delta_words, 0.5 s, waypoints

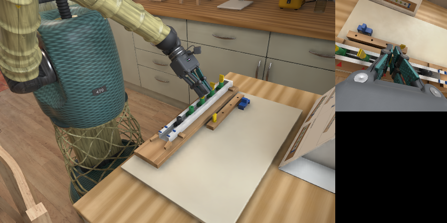R 92 473 765, 54 72 -43, -63 1 -78, 5. Base. Camera 587, -5 59 81, 100 8 0

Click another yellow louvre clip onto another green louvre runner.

R left 1 up 2 tipaway 0 open 23 B500500500
